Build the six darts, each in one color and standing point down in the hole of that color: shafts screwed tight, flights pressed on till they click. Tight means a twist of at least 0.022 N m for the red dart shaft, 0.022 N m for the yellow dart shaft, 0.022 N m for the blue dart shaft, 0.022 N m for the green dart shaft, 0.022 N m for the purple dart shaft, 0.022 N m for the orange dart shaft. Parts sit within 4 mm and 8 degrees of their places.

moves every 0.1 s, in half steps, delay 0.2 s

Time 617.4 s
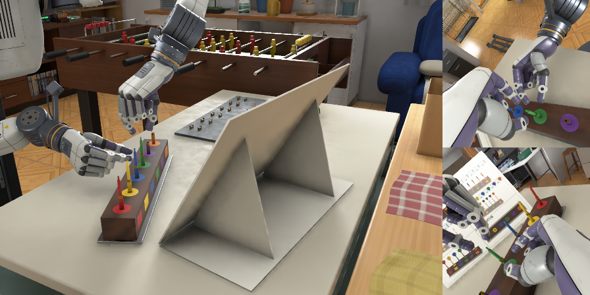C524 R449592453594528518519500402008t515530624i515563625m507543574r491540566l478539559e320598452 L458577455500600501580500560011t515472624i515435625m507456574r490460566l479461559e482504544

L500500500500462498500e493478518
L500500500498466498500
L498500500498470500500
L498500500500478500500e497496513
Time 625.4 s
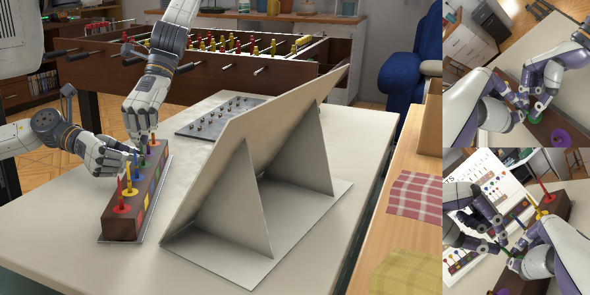C524 R455594455594528518519500402000t515539624i516556625m507545563r490543556l478542551e327598454 L457585455500600500544500590000t515461624i517446625m507456568r490460561l479460555e481503549

L500500498500584500500m500500497r500499498l500499498
L500500498500570500500
L500500498500538502500
Lm500499499r499499499l500499499
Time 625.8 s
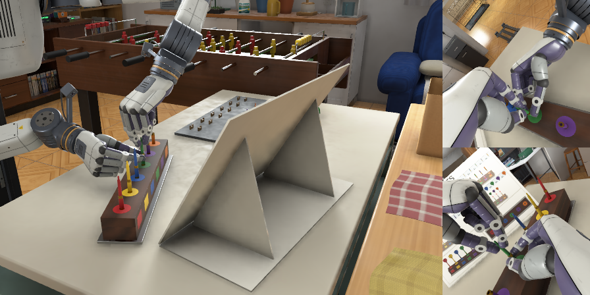C524 R455594455594528518519500402000t515539624i516556625m507545563r490543556l478542551e327598454 L457585455500600500579500562000t516461624i517446625m507456565r490460558l479460553e483511544

L500500502500502500500
hold
L500500500r500498499
L500500498500520500500
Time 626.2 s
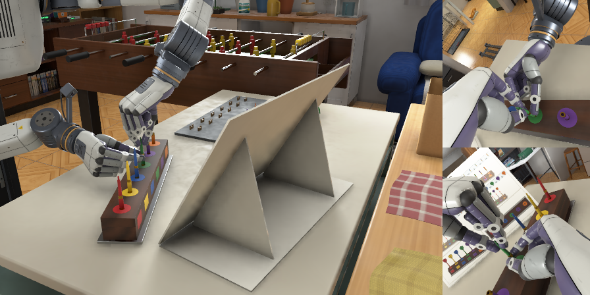C524 R455594455594528518519500402000t515539624i516556625m507545563r490543556l478542551e327598454 L457585455500600500588501548000t516461624i517445625m507455563r490459557l478459551e483513540

L498500500502562500500e505504444
L498500500502598500500
L500500498500612500500e498502400
L500500498500594500500
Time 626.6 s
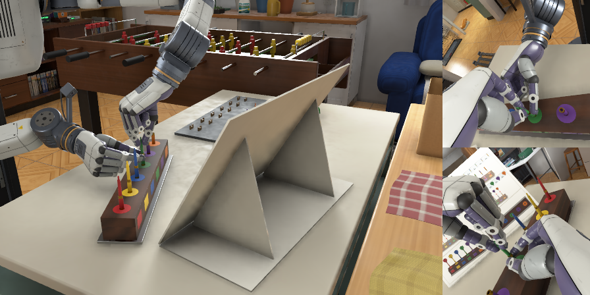C524 R455594455594528518519500402000t515538625i516556625m507545563r490543556l478542551e327598454 L457585455500600500595500530000t517461624i517445625m507455563r490457556l478458551e484514536

L498500500500554500500
hold
L500500502t497489496
L500500500502500500500
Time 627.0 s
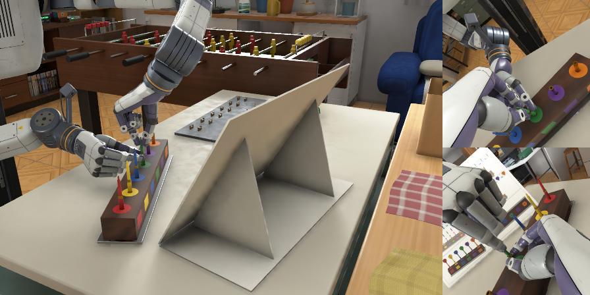C524 R455594455594528518519500402000t516538625i516555625m507545563r490543556l478542551e326598454 L457585454500600499595500469000t518461624i517445625m507455563r490457556l478459551e483514520

hold
hold
L500500500500546500500
L500500502500590500500e488492431
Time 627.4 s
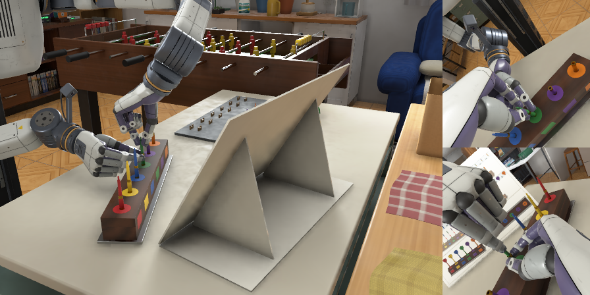C524 R455594455594528518519500402000t515538625i516555625m507545563r490543556l478542551e326598454 L457585455500600500595500468000t517461624i517445625m507455563r490457556l478459551e483514520

L498500498500614500500
L500500498500616498500e482486432
L500500500500614500500t496489496
Rt501509497i501494498 L503500504500608498500t502495498i501506497e485480458
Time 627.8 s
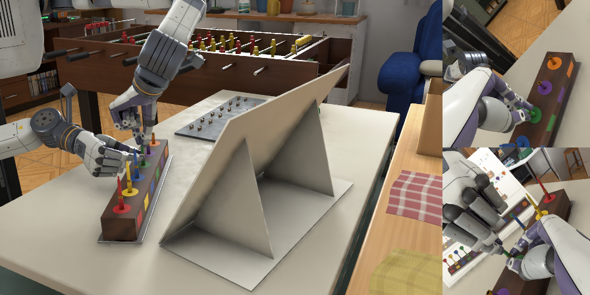C524 R455594455594528518519500402000t515538625i516555625m507545563r490543556l478542551e326598454 L457585455500600500568500426000t517461624i517446625m507455563r490457556l478459551e481513510

Rt501506498i501496499m500500501r500500502l501499501 L504500501502570498500t503495498i501508497
Rm500500502l501499502
Rm500500503r500499503 Lt503494498
L506500499500500500500
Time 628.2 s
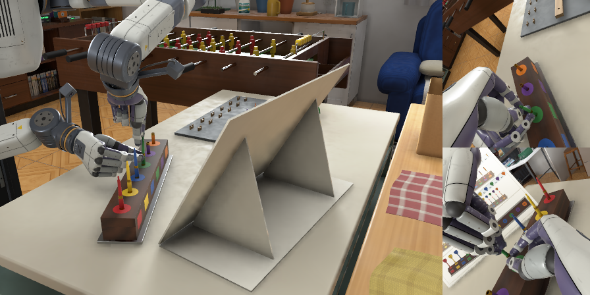C524 R455594455594528518519500402000t515540624i516554625m507545563r490543556l478542551e326598454 L456585455500600500505500400000t513456622i517447624m507455563r490457556l478459551e478511501

Lt502501502i499497501m500501511r500503510l501502509
Rm500500501r500500501l500499501
Rt501504499i500496499 Lt502510502i499492501m500501506r500501506l500501505
Rt500502500i500499500l501500500 Lt502516500i499489499m499500503r500500502l500500502
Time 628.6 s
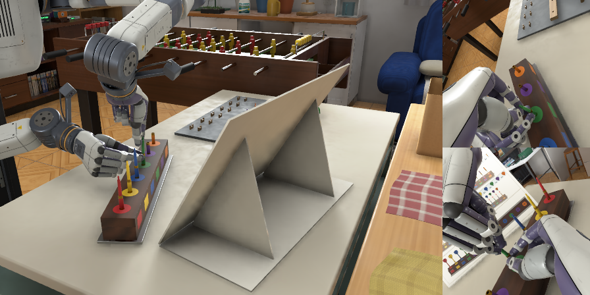C524 R455594455594528518519500402000t515540624i517555625m507544566r490542559l479541553e326598454 L456585455500600500502500400000t513456622i516446625m507455563r490457556l478459551e478510500

Rt500499500i500501500m500500499r500500499l500501499 Lt501516500r500500501
Rt500497500i500504500 Lt500508500i499495500
Rt500495500i499506500 Lt500502500i500499500m500500501
Rt500492500i499508500m500500502r500499503l501498502
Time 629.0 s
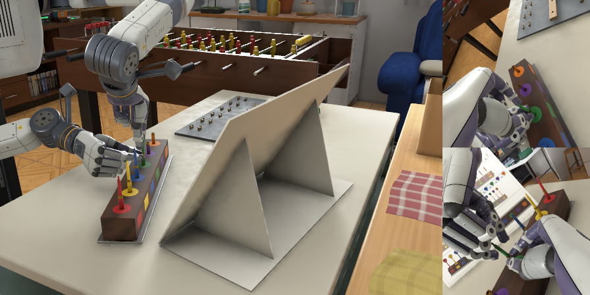C524 R455594455594528518519500402000t515539625i516555625m507544567r490542559l479541553e326598454 L457585455500600500502500400009t515470624i515436625m506456574r490460565l479461559e478510501

Rm499501504r500498503l501498503 Lt500499500i500501500
R500500500i499503501m499499507r500497504l500499502 Lt500499500
Rt500499500r500499503l500500502
Ri500499500m500499504l500500502
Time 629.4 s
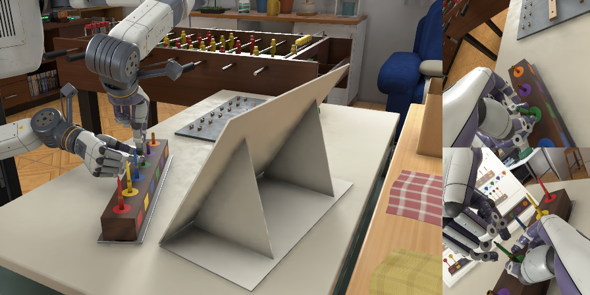C524 R455594455594528518519500402005t515533625i516561625m507544567r490541560l479540554e327598454 L457585455500600500503500400012t515472624i515435625m506457574r490460566l479461559e478510501

Rm500500502r500500502
Rr500500502l500500502
Rm500500501
R494498499r500501501l500500502 L500492500
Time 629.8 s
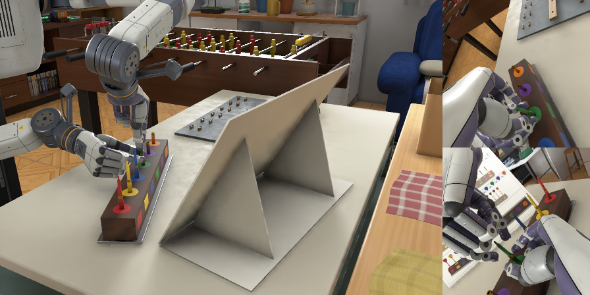C524 R455594455594528518519500402008t515530625i516563625m506544574r490539564l478539557e327598454 L457585455500600500503500400011t515471624i515435625m506457574r490460566l479461559e478510501

R487496499r500501501 L500484500
R479494496 L500472500
R473492495e477502486 L498466500e498466502
R476494495e479502486 L498470500e496458499
R483496495e484500493 L500478500e495464497
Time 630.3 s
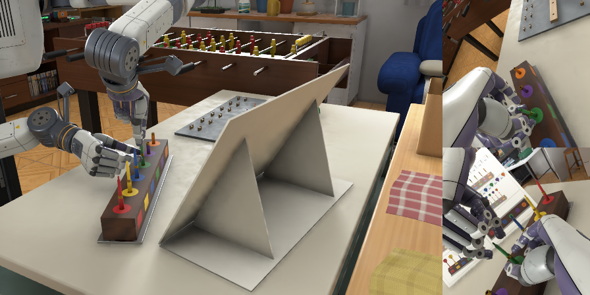C524 R453593455594528518519500402008t515530625i516563625m506543574r490540566l478539559e324598454 L457582455500600500503500400011t515471624i515435625m506457574r490460566l479461559e478509501

R491498498 L500488500
hold
hold
hold
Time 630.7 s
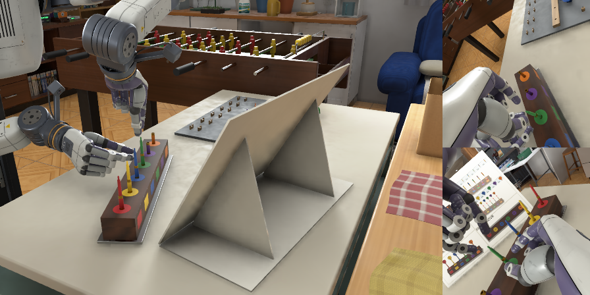C524 R449592454594528518519500402008t515530625i516563625m506543574r490540566l478539559e321598452 L457577455500600500502500400011t515471624i515435625m506457574r490460566l479461559e478502501

R500480500 L500490500
R500456500 L500478500
R500426500 L500464500
R500414500e527502505 L500456500
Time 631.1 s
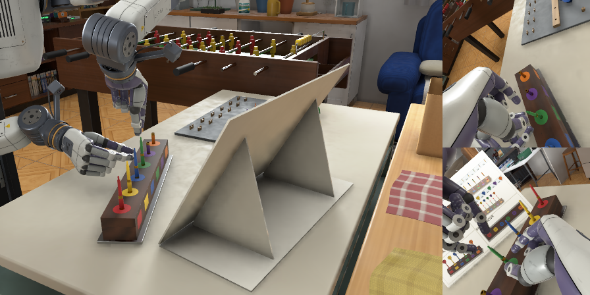C524 R449591454594528518519500402008t515530625i516563625m506543574r490540566l478539559e321598452 L457576455500600500502500400011t515471624i515435625m506457574r490460566l479461559e478502501

R500422500e529502500 L500460500
R500448500e526502488 L500474500
R500476500e516502487 L500490500
hold
